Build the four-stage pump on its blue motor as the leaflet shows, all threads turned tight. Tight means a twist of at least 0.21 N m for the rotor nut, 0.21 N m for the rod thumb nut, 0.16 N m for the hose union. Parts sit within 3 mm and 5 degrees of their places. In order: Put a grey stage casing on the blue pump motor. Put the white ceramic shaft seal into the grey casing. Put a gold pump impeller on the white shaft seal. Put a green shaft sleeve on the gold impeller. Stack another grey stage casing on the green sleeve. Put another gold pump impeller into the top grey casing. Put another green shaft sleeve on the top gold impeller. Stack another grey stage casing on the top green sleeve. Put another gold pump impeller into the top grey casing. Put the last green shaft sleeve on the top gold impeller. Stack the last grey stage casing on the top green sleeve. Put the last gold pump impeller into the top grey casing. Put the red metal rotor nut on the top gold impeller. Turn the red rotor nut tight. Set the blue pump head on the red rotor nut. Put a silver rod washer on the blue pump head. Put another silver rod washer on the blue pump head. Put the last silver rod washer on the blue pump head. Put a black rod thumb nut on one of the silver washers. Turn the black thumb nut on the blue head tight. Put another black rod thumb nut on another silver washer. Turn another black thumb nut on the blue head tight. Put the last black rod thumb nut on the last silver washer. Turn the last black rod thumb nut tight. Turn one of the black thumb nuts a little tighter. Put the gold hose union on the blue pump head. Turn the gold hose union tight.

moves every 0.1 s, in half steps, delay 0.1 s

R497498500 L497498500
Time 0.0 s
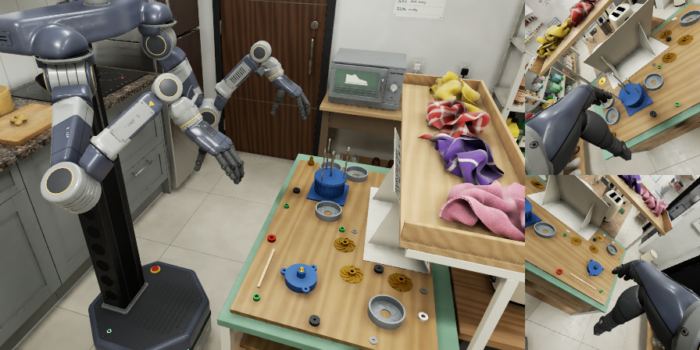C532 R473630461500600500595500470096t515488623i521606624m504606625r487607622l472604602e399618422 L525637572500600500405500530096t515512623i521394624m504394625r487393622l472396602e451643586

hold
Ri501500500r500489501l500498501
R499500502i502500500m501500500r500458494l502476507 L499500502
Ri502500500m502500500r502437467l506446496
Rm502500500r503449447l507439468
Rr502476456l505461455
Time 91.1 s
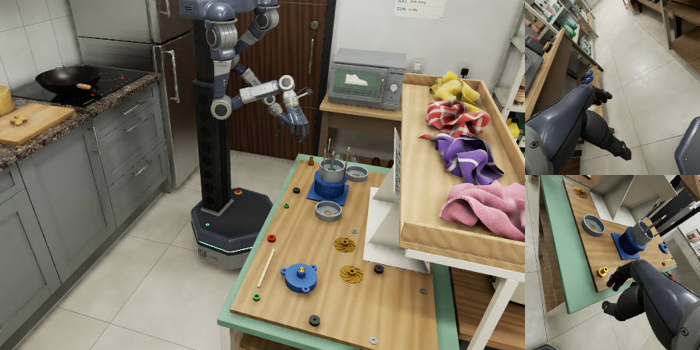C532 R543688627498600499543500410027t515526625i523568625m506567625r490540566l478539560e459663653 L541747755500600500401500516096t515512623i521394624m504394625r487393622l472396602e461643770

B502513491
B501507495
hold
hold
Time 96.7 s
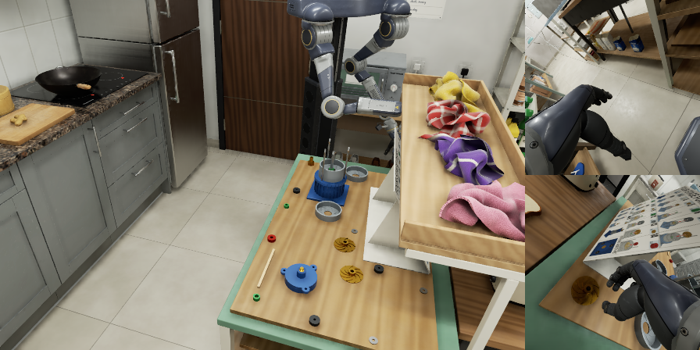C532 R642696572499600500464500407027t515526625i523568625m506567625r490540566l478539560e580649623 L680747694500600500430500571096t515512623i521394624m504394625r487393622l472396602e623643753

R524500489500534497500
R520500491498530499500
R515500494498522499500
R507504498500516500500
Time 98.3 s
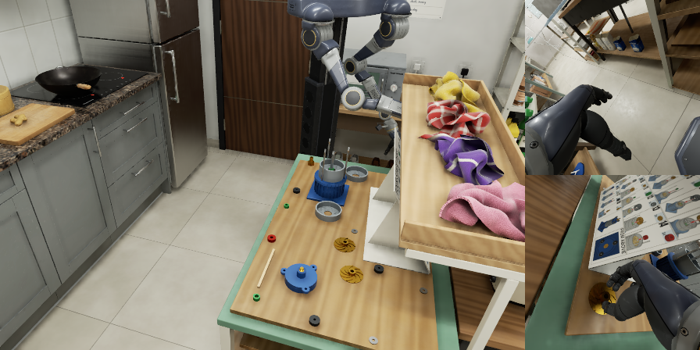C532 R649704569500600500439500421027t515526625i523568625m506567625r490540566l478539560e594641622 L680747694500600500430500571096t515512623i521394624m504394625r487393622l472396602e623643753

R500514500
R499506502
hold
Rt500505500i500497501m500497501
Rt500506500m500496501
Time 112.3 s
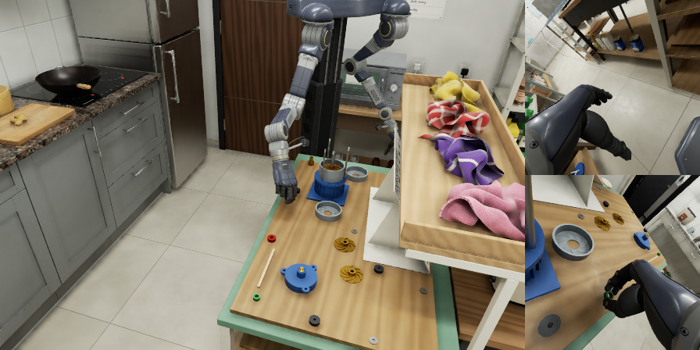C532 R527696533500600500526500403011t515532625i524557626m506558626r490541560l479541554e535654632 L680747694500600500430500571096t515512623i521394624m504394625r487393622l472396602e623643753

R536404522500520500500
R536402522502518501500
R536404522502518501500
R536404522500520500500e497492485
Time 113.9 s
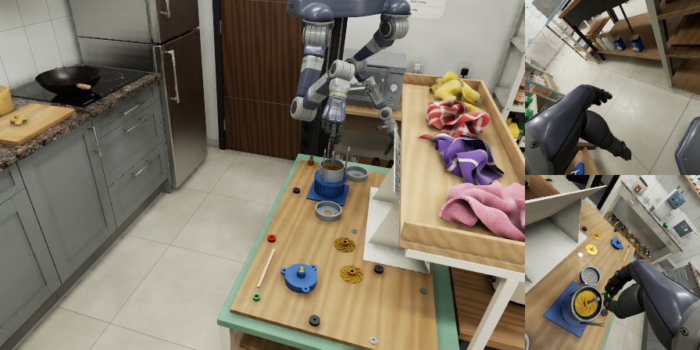C532 R566654555498600500476500403011t514532624i524557626m506559626r490542559l478541553e545656630 L680747694500600500430500571096t515512623i521394624m504394625r487393622l472396602e623643753

R499522502
R499510502
hold
hold
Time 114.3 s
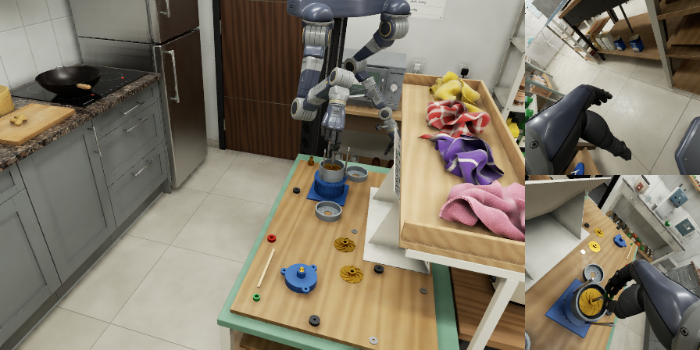C532 R567660555498600500476500403011t514532624i524557626m506559626r490542559l478541553e546658634 L680747694500600500430500571096t515512623i521394624m504394625r487393622l472396602e623643753

hold
R500504503m501496498
R500510503
R500514503
R499518502
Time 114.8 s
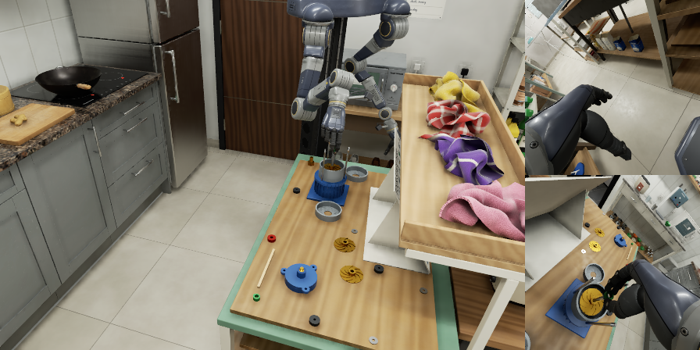C532 R567661555498600500476500403011t514532624i524557626m507558625r490542559l478541553e547658636 L680747694500600500430500571096t515512623i521394624m504394625r487393622l472396602e623643753

R500530500
R500542503
R500546503
R500546503
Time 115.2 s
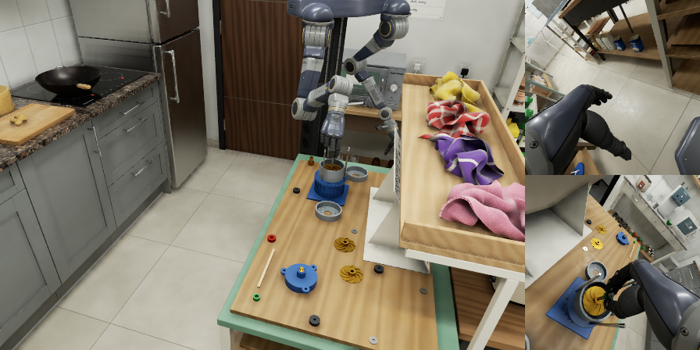C532 R567669555498600501476500403011t514532624i524557626m507558625r490542559l478541553e548660641 L680747694500600500430500571096t515512623i521394624m504394625r487393622l472396602e623643753

R500534503
R500520503t501505499i500498500m499497499
R499508502t500502500i500499500m500499500
Rt500499500i500501500m500501500
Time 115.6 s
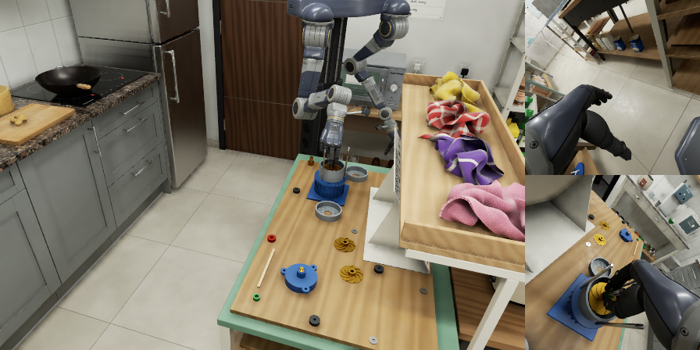C532 R567675555498600500476500403012t514532624i524558626m506559626r490542559l478541553e549661645 L680747694500600500430500571096t515512623i521394624m504394625r487393622l472396602e623643753

Rt500498500i500502500m501502500
Rt500497500i500504500m500503500
Rt500496500i500505500m500504500
Rt500496500i500507500m500506500r500499503l500499502
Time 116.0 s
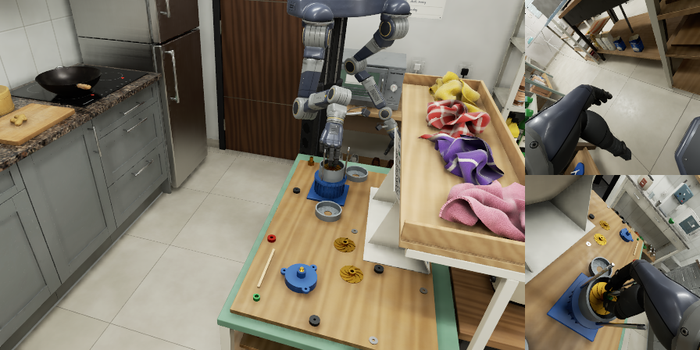C532 R567676555498600500476500403017t514529625i524560626m507561626r490542559l478541553e549661645 L680747694500600500430500571096t515512623i521394624m504394625r487393622l472396602e623643753

Rt501499500r500498503l501498503
Rr500498504l501498503
Rm499501500r500499503l501499503
Rl500500502
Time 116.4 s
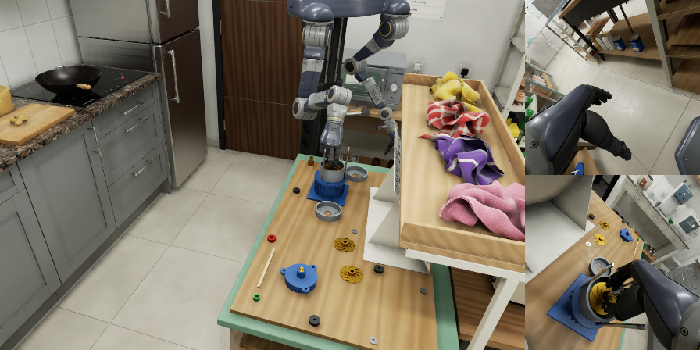C532 R567675555498600500476500403025t515527625i524566626m507567626r491540563l479538556e549661645 L680747694500600500430500571096t515512623i521394624m504394625r487393622l472396602e623643753

Rr500500502
Rr500500502l500500501
Rl500500501
R500500503l500500501
R500498503l500501501
R500486503
R499470502
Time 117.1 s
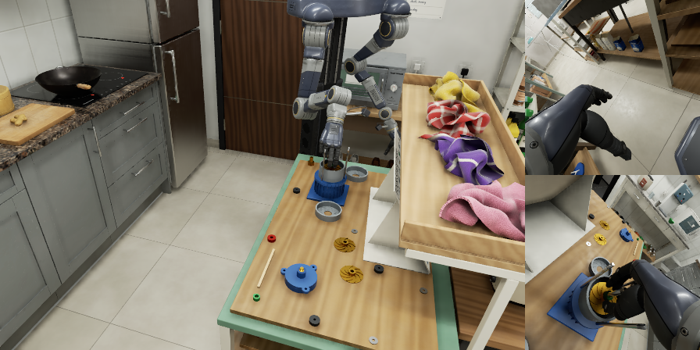C532 R567675555498600500476500403025t515527625i524567626m506567626r491540566l479539559e549661644 L680747694500600500430500571096t515512623i521394624m504394625r487393622l472396602e623643753

R500446500
R500426503
R499416507e483478442
R499418514t500497500i500503500m500503500
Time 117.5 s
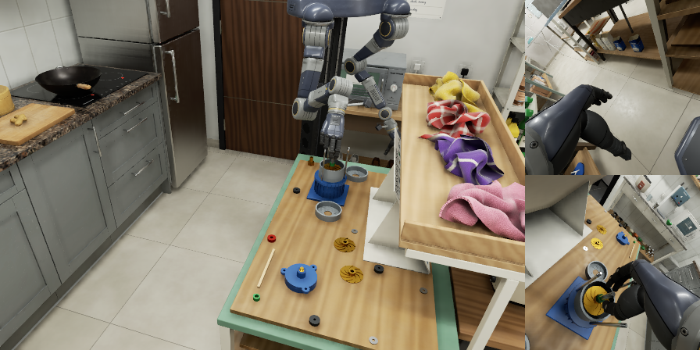C532 R567662555498600500476500403025t515527625i524567626m506567626r491540566l479539559e546658635 L680747694500600500430500571096t515512623i521394624m504394625r487393622l472396602e623643753

R498438540t500489500i500511500m500511500
R500462570t500481500i500519500m500519500
R498476591t500475500i500524500m500524500
R501484601t500476500i500526499m500526499
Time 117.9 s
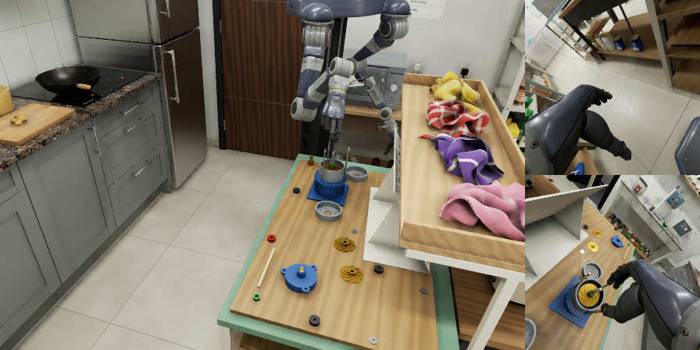C532 R567651566498600500476499403053t515513625i524581626m506581626r491540566l479539559e546658636 L680747694500600500430500571096t515512623i521394624m504394625r487393622l472396602e623643753

R508500602t500480498m500521499
R518516592502502501500t500487498i499509499
R534540569502510501500i500504499
R547562543503516500500
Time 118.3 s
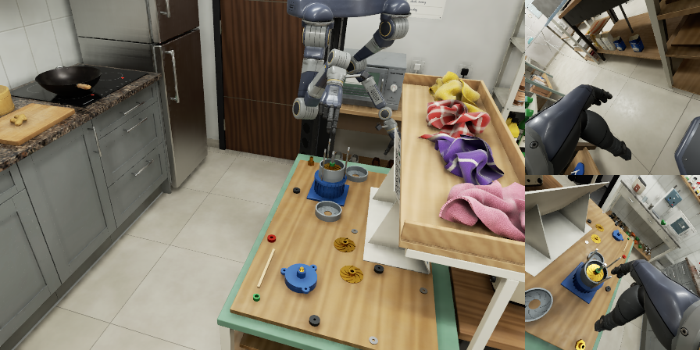C532 R570652586498600500474499403096t515489623i524603625m506606625r491540566l479539559e551663652 L680747694500600500430500571096t515512623i521394624m504394625r487393622l472396602e623643753

R556578517502518501500i500503499
R558584498500518500500
R559584491500518500500
R559584491500516500500
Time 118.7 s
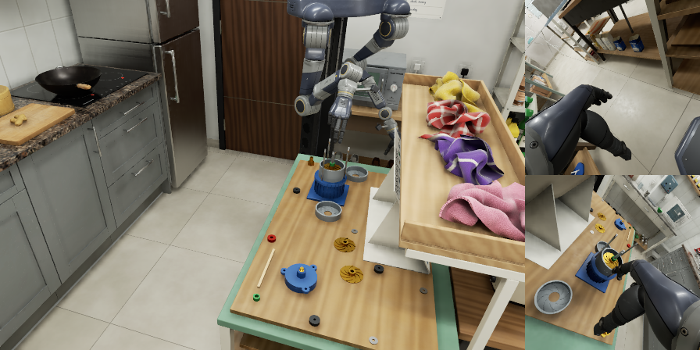C532 R582669589497600501461500408096t515488623i524606624m506606625r491540566l479539559e553663662 L680747694500600500430500571096t515512623i521394624m504394625r487393622l472396602e623643753

R559584491500516500500
R556582491500516500500
R552576493500516500500
R543568494501514498500
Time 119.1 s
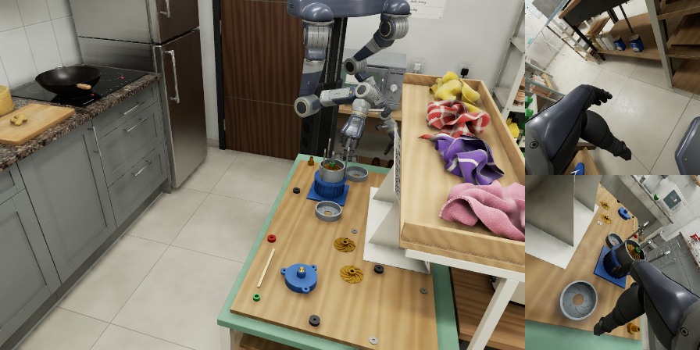C532 R595687587496600502450500413096t515488623i524606624m506606625r491540566l479539559e553663655 L680747694500600500430500571096t515512623i521394624m504394625r487393622l472396602e623643753

R524552496
R508534499
R500514503
R499502502
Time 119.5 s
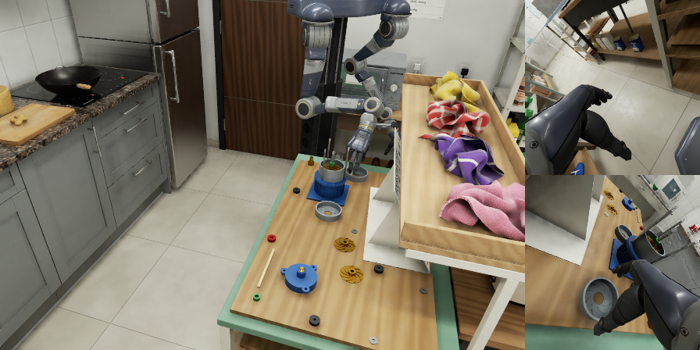C532 R599698586497600502446500416096t515488623i524606624m506606625r491540566l479539559e553663653 L680747694500600500430500571096t515512623i521394624m504394625r487393622l472396602e623643753

hold
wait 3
R497500500
hold
hold
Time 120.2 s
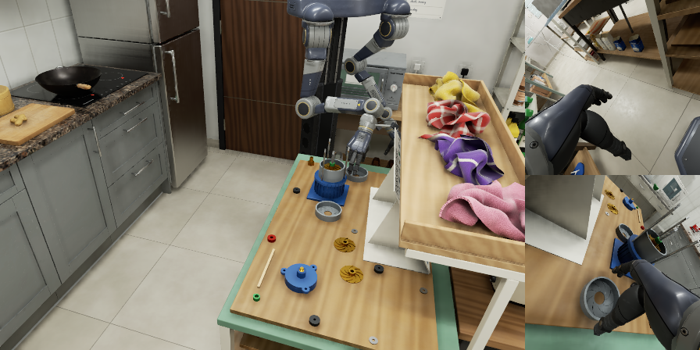C532 R599698586497600502446500416096t515488623i524606624m506606625r491540566l479539559e553663654 L680747694500600500430500571096t515512623i521394624m504394625r487393622l472396602e623643753

hold
R499506502
R499512502
R500520500
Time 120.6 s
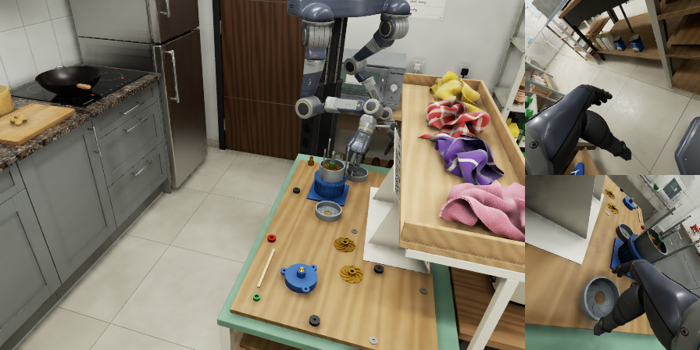C532 R599699586497600502446500416096t515488623i524606624m506606625r491540566l479539559e553663654 L680747694500600500430500571096t515512623i521394624m504394625r487393622l472396602e623643753

R500524500
R500522503499500502500
R500514503
R499508502
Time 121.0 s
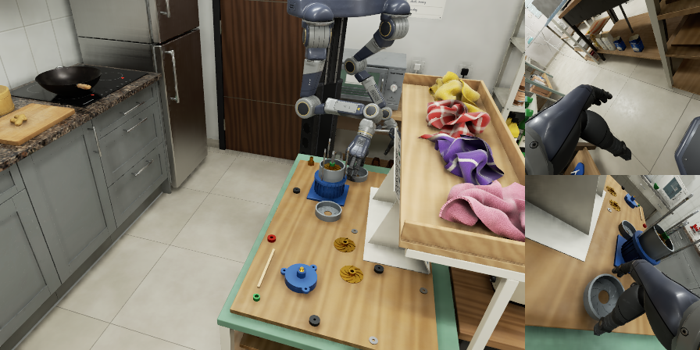C532 R599704586496600502446500416096t515488623i524606624m506606625r491540566l479539559e553663655 L680747694500600500430500571096t515512623i521394624m504394625r487393622l472396602e623643753

hold
hold
Rt500509501i500496501m500495500
Ri500495501m500494500
Rt500508501i500495501m500494500
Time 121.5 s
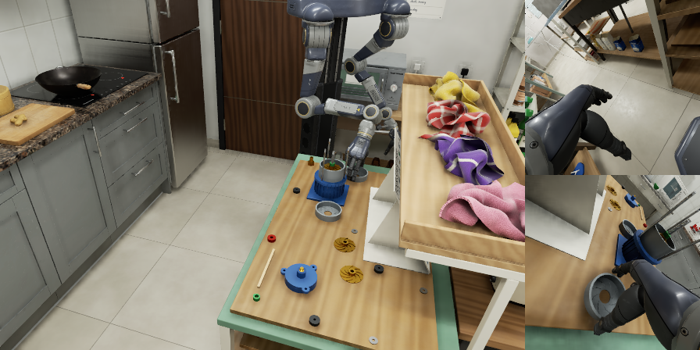C532 R599704586496600502446500416096t515493624i524603625m506604625r491540566l479539559e553663655 L680747694500600500430500571096t515512623i521394624m504394625r487393622l472396602e623643753

Rt500501500i500494500m500494500
Ri500495500m500494500
Rt500504501i500500501m500499500
Rt500513502i500500501m500499501r500501499l500500499
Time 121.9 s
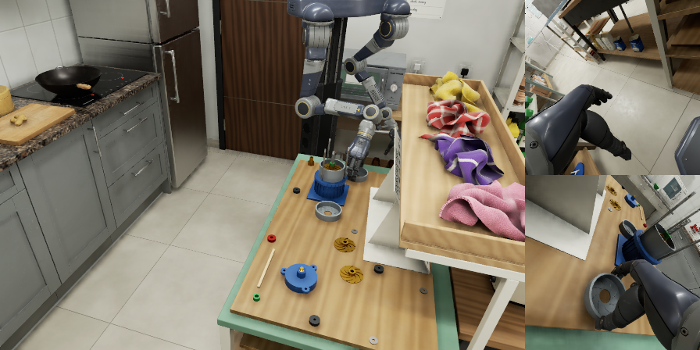C532 R599704586497600502446500416088t515494624i523597625m506597625r491540566l479539559e553663655 L680747694500600500430500571096t515512623i521394624m504394625r487393622l472396602e623643753

Rt500519502i500495501m500496501r500500497l500500497
Ri500492501m500493500l501500497
Rm500491500r500500497
Rt501514501r500500497l501501498
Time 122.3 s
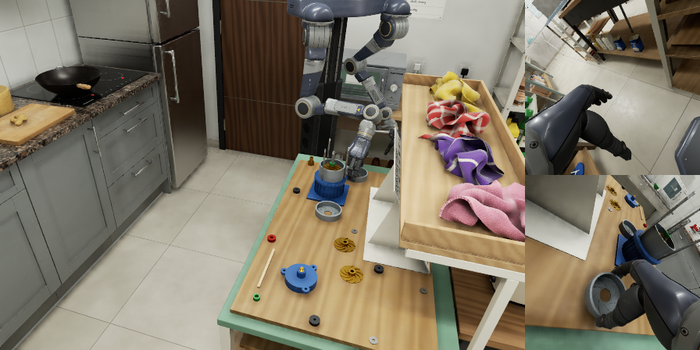C532 R599704586497600502446500416086t515499625i524599626m506599625r491540562l479539556e553663655 L680747694500600500430500571096t515512623i521394624m504394625r487393622l472396602e623643753

Rm500492500l500500498
Rr499500497l500500498
Rr499500497l500500498
hold
R500496500r500501498l500501498
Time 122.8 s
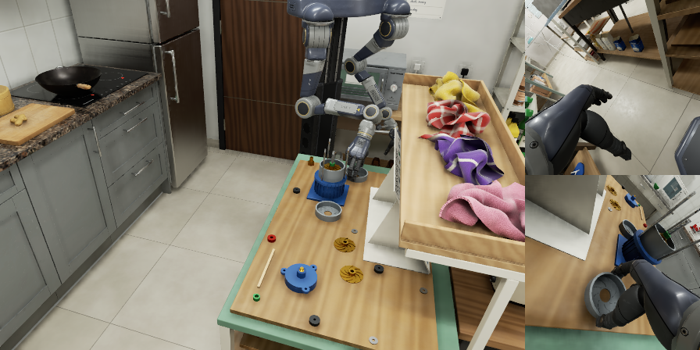C532 R599704586497600502446500416086t515498625i524599626m506599625r490540559l479540553e553663655 L680747694500600500430500571096t515512623i521394624m504394625r487393622l472396602e623643753

R500486500
R499472502
R493448502i499493502r500501499l500501499e496498486
R485426503
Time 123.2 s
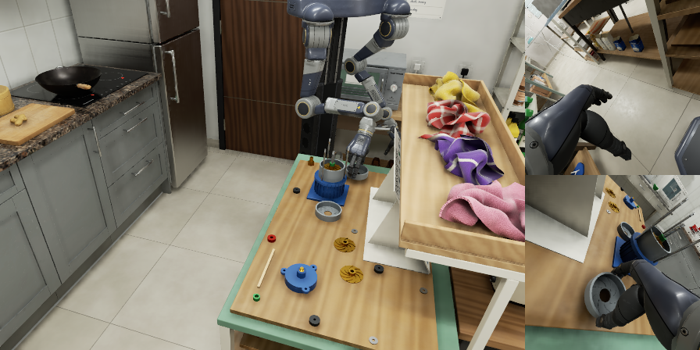C532 R599698586497600502446500416086t515498625i524599626m506599625r490541557l478541552e553663654 L680747694500600500430500571096t515512623i521394624m504394625r487393622l472396602e623643753

R465416505500496500500
R447418508500488500500i499492501r500501499
R430426510500486500500
R422432511500486500500
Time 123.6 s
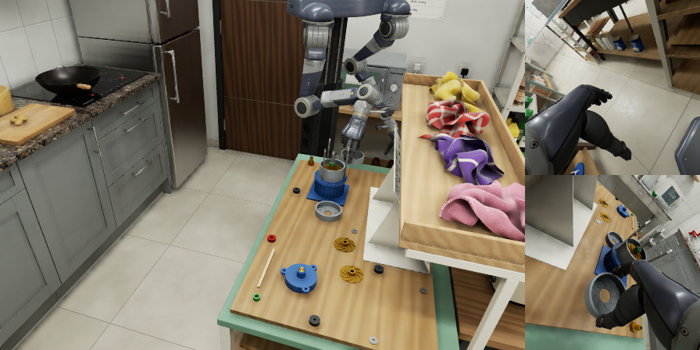C532 R590682587497600502451500413086t515498625i524599626m506599625r490542556l478542551e552663657 L680747694500600500430500571096t515512623i521394624m504394625r487393622l472396602e623643753

R419434511500486500500
R419436511500486500500
R419436511500486503500
R419436511500484503500
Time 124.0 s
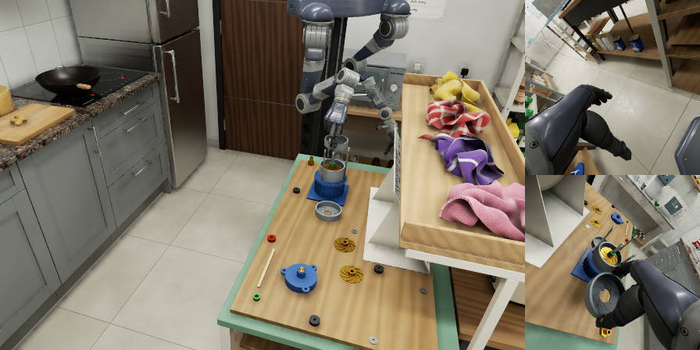C532 R570666590497600501462500408086t515498625i524599626m506599625r490542556l478542551e555663669 L680747694500600500430500571096t515512623i521394624m504394625r487393622l472396602e623643753

R421434505500484500500
R427434495500484500500
R446442472502486501500
R469454449502488501500
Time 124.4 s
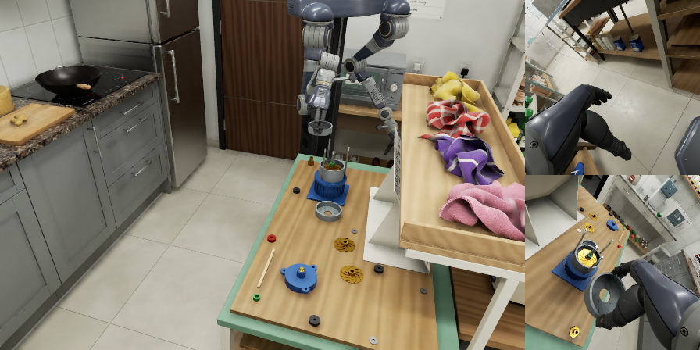C532 R555652588497600501473500404086t515498625i524599626m506599625r490542556l478542551e552663656 L680747694500600500430500571096t515512623i521394624m504394625r487393622l472396602e623643753

R500470428
R527482413e469476408
R542490408e480472417
R543496412e493474430
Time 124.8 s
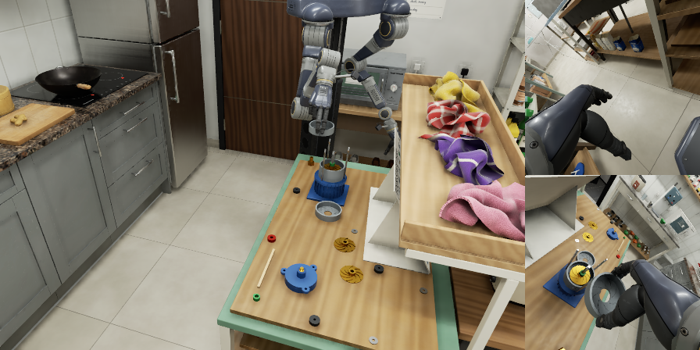C532 R559647570496600502476501403086t515498625i524599626m506599625r490542556l478542551e545658635 L680747694500600500430500571096t515512623i521394624m504394625r487393622l472396602e623643753

R541500425e501478444
R532502441e503482461
R521510465e504494485
R509516486
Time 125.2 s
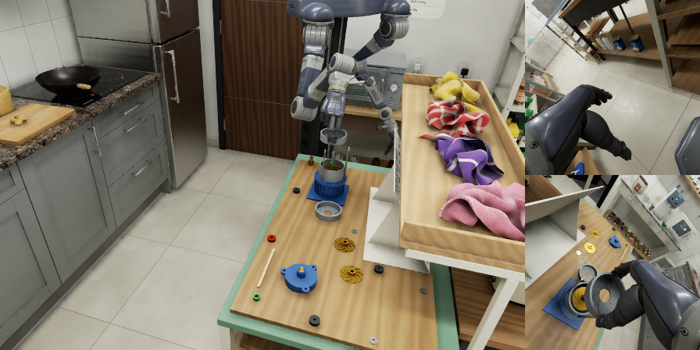C532 R566649556496600502476501403086t515498625i524599626m506599625r490542556l478542551e545654626 L680747694500600500430500571096t515512623i521394624m504394625r487393622l472396602e623643753

R503512500
hold
hold
hold
